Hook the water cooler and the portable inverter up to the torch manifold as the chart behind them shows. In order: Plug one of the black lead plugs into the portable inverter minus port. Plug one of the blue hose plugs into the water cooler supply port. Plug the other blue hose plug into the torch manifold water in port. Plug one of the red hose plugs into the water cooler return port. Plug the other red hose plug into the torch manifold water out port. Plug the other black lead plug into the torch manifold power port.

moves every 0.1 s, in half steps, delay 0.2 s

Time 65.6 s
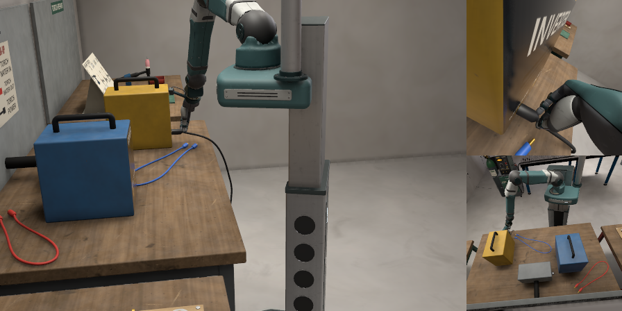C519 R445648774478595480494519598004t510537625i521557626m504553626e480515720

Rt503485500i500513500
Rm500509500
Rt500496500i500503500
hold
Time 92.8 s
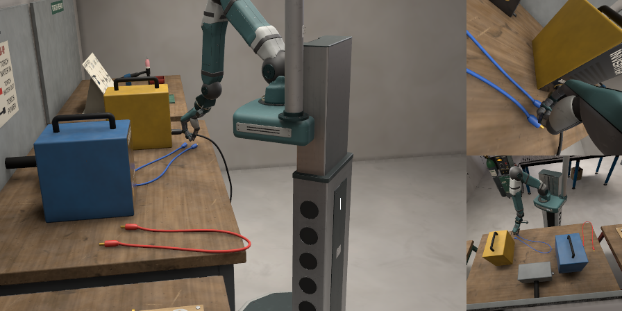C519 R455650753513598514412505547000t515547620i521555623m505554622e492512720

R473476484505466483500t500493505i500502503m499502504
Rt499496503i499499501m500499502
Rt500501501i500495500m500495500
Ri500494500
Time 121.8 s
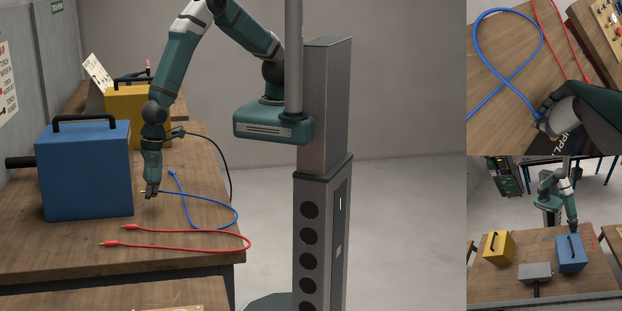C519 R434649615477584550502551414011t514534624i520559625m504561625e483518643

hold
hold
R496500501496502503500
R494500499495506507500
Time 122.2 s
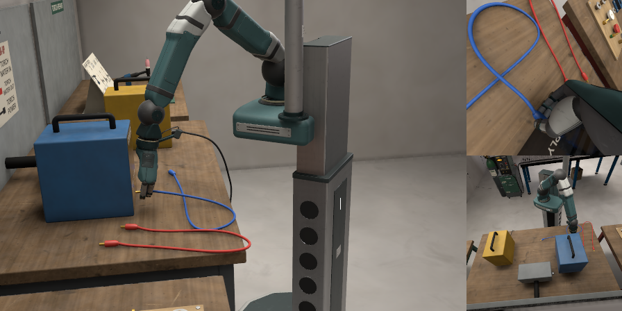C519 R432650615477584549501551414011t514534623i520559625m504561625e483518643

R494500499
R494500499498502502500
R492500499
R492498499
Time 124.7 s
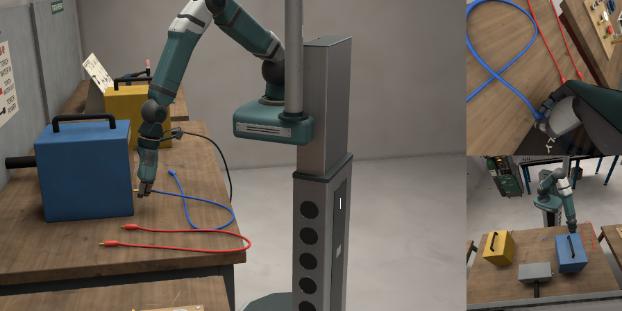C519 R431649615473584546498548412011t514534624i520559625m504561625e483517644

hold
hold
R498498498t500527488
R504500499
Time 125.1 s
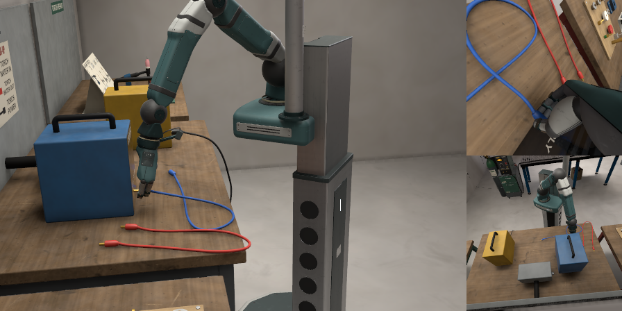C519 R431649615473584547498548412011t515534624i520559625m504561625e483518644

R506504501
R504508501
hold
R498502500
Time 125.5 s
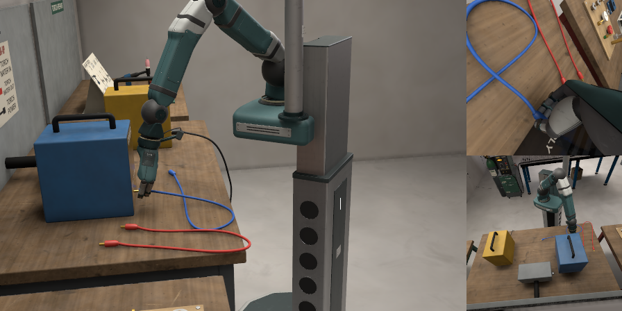C519 R431650615473584546498547412011t513535623i519559625m504562625e483518644

R496500501
R494500499
R494500499
R491500497
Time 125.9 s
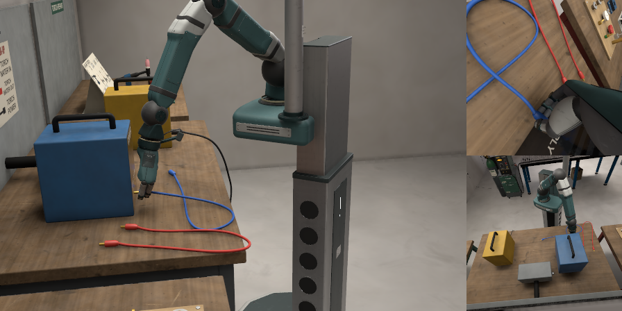C519 R431650615473584546498548412011t513534623i519559625m504562625e483518644

hold
hold
hold
R504500499
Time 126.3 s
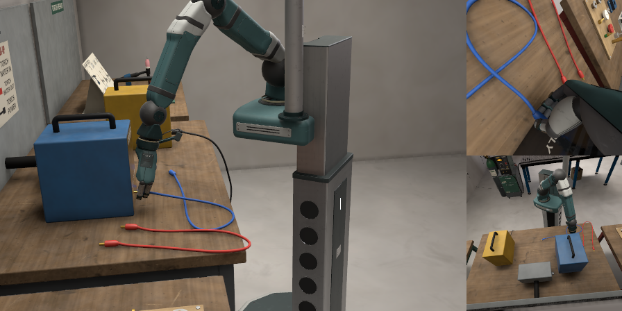C519 R430650615473584546498548412011t513534623i519559625m504561625e482518644

R510500498
R510496498
R508494497
hold
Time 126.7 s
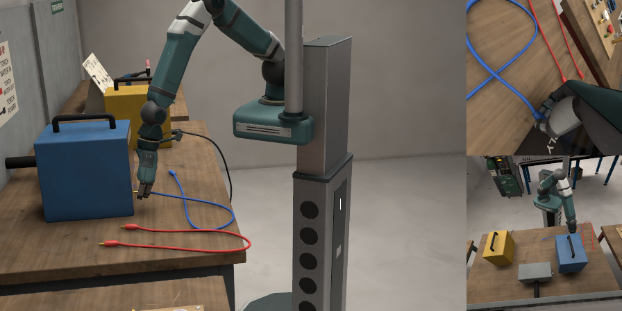C519 R431650615473584546498547412011t513535623i519559625m504562625e483518644

R500498498
R496498499
R494498499t503526489i501483494
R492500499
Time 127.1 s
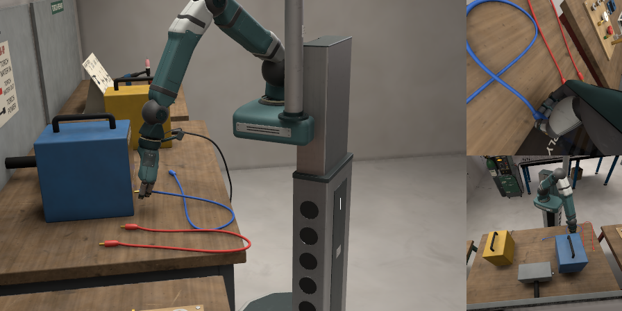C519 R431649615473584546498547412011t513535623i519559625m504562625e483517644

R490500500
hold
Ri498485493
hold
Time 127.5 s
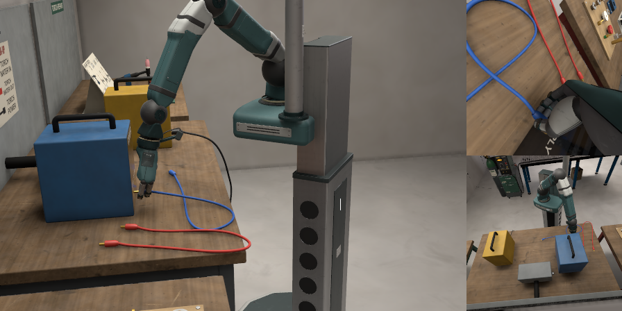C519 R431649615473584546498548412011t514534624i523559625m505562625e483518644

hold
R500500500
R504500501
R505500505
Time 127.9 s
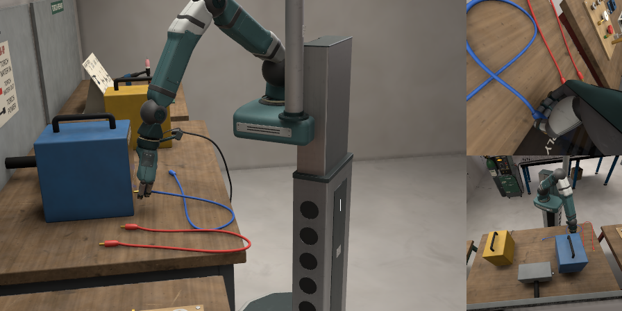C519 R431649614473584546498548412011t514534623i522559625m505562625e483518644

R503500510
hold
R498498502
R496498499
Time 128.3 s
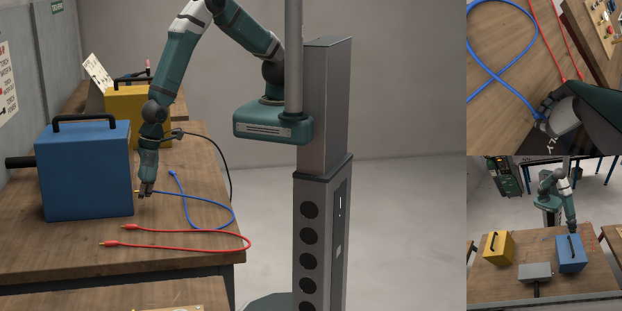C519 R431649616473584546498548412011t514534623i522559625m504562625e483517644

R494500499t503526488m500489495
R492500499
R492500499
hold
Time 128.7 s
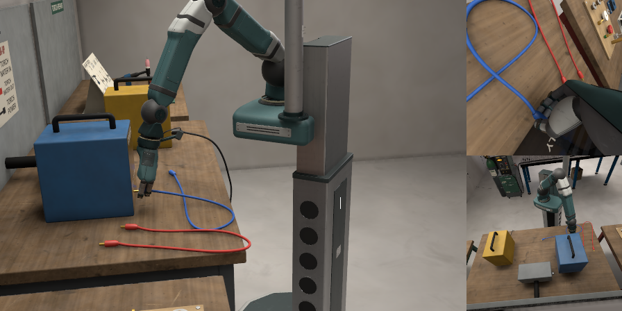C519 R430649616473584546498548412011t514535623i522559625m504562625e483518644

hold
hold
R496498501
R494498499
R492498499
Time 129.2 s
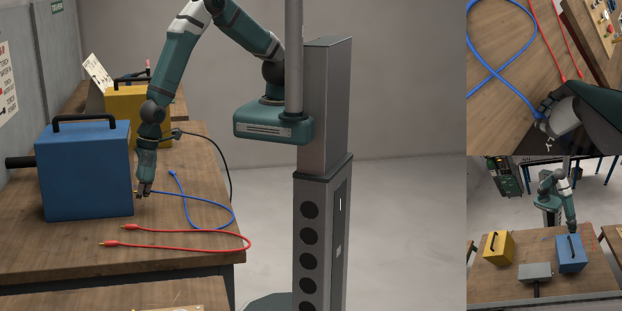C519 R430649615473584547498548412011t514535623i522560625m504562625e483518644

hold
hold
hold
R505500503497498505500
R513498504495496507500
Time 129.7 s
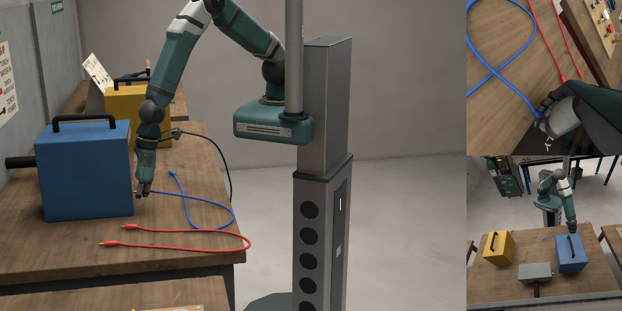C519 R430649615473584547498548412011t514535623i522560625m504562625e482518644

R514494502
R510492498t504525489i498483493
R504496497
R498498498500500500500
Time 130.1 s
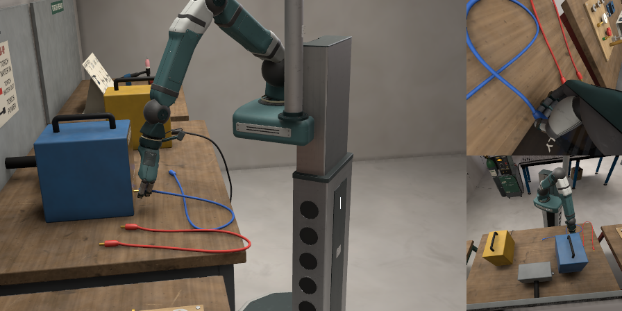C519 R432648615469584544498546411011t514535623i521560625m504562625e484516645

R496498499
R494500501
R494500499
R492500499
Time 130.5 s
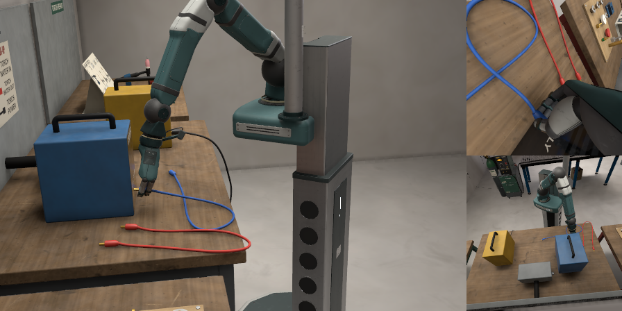C519 R431648615469584545498546411011t515535623i520560625m504561625e484516645

hold
hold
hold
R500498500t501526489
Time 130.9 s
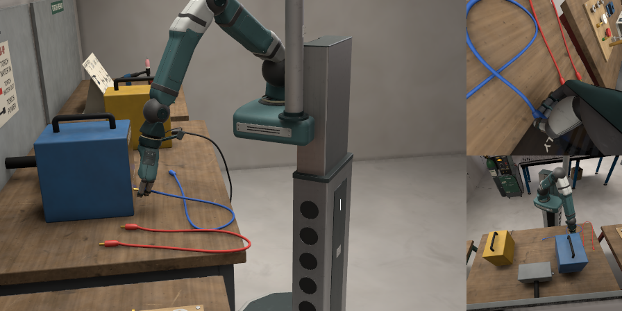C519 R431648615470584545498546411011t516535623i520560625m504561624e484516645

R504500501
R506506499
R506510497
R504508497
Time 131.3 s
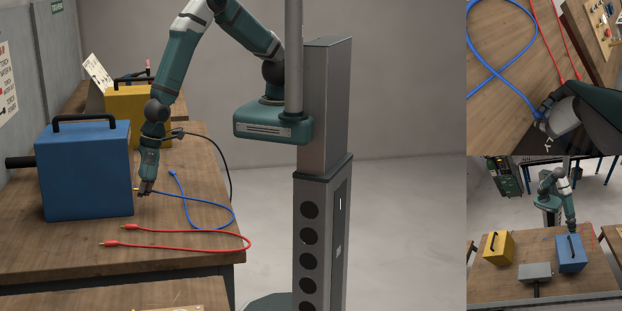C519 R432649615469584544498546411011t515535623i520560625m504561625e484516645

R500502498
R496500499
R494500499
R492500499
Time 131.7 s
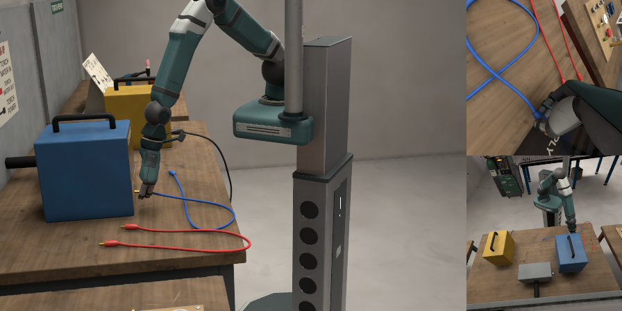C519 R431650615469584544498546411011t515535623i520560625m504561625e483517644

R492498499
R492498499
hold
Rt500526489
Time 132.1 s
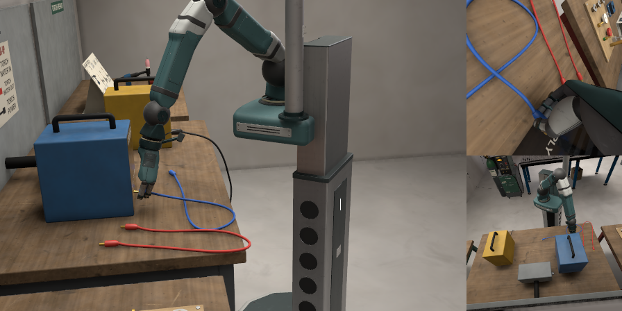C519 R431650615470584545498546411011t515535623i520560625m504561624e483518644

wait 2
R500500500
R504500501
R505500505
R503498508
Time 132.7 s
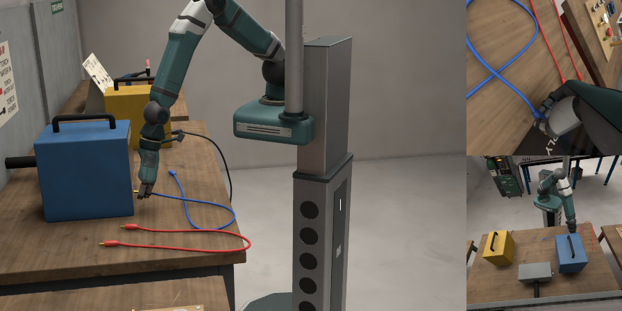C519 R431650615469584544498546411011t514535623i520560625m504561625e483517644

R501498506
hold
R496500501
R494500499
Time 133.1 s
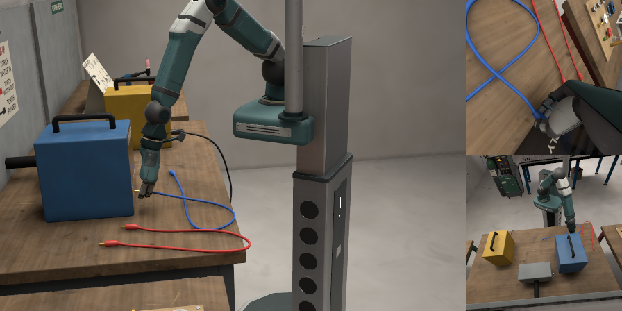C519 R431650616469584545498546411011t514535623i520560625m504561625e483517645

R492500499
R492500499
R492498499
hold
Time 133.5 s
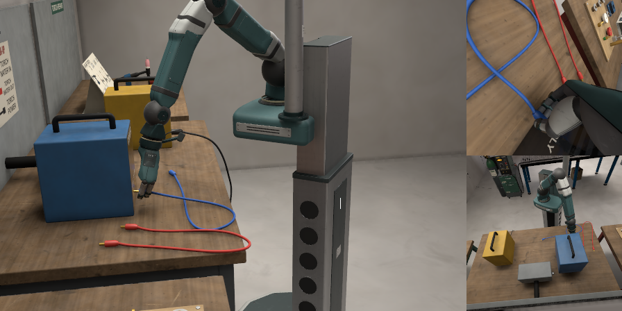C519 R431650616470584545498546411011t515535623i520560625m504561625e483517644

hold
hold
hold
R496500501
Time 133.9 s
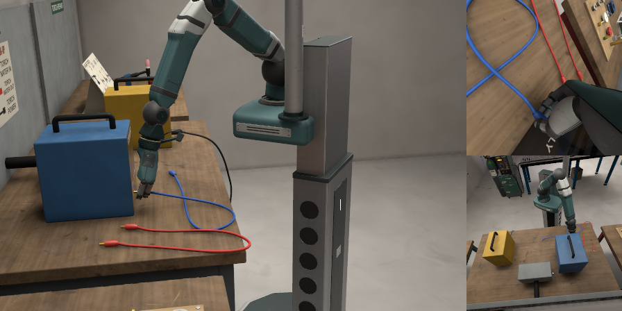C519 R430650615469584545498546411011t514535623i520560625m504562625e483517644

R494500499
R492498499
R492498499
hold
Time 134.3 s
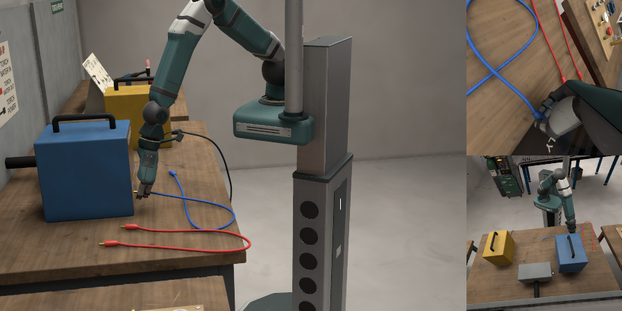C519 R430650615470584545498547411011t514535623i520560625m504562625e483518644

hold
R504498501498498502500
R512498502497498505500
R514494500
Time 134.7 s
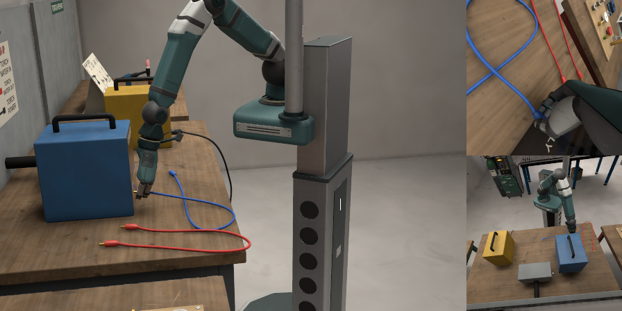C519 R430650615469584544498546411011t514535623i520560625m504562625e483517644

R509490495
hold
R500498498500500500500
R496500501
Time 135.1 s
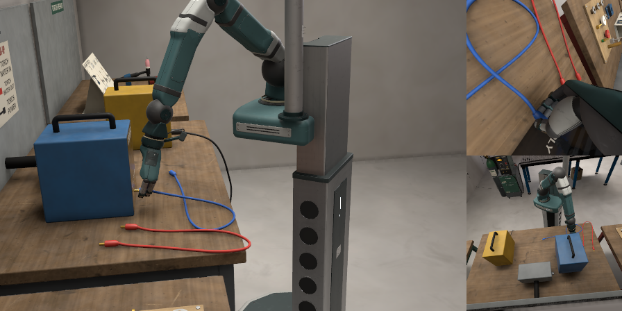C519 R432649615467584543498545411011t513535623i520560625m504562625e484516645

R494498499
R492500499
R490500498
hold
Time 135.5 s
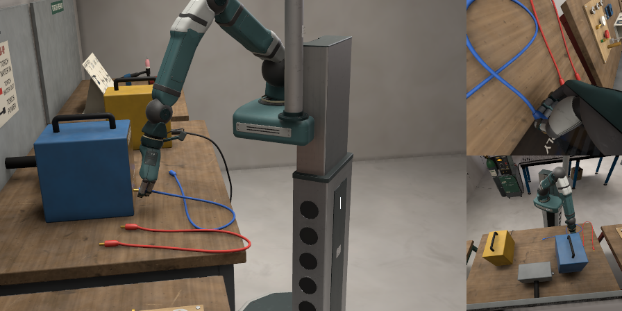C519 R431649615468584543498545411011t514535623i520560625m504562625e484516645

hold
hold
R498498500
R504498501
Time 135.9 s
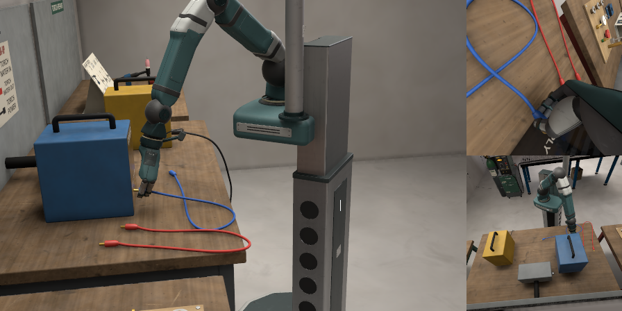C519 R431649614468584544498545411011t515535623i520560625m504561625e484516644

R505498505
R503500508
R501500506
R498500502
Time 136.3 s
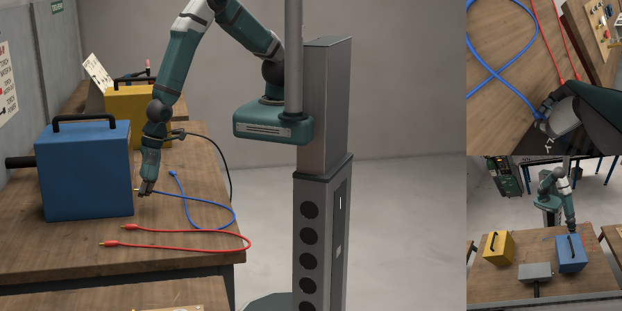C519 R431648615467584543498545411011t514535623i520560625m504561625e484516645

R496500501
R494500501
R492500499
R490498498
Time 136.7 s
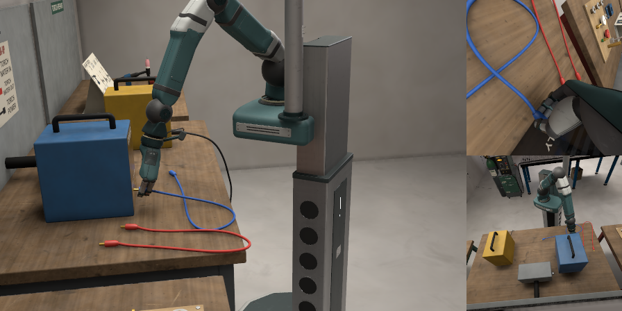C519 R431649616467584544498545411011t514535623i520560625m504561625e484516645

hold
hold
hold
R498500500
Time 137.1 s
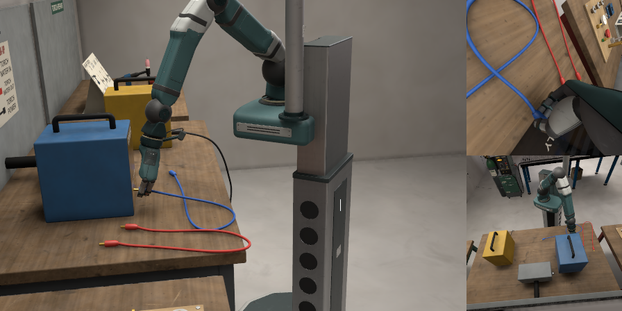C519 R431649616468584544498546411011t515535623i520560625m504561625e484516645

R504500499t500525489
R506508499
R506514497
R502512498
hold
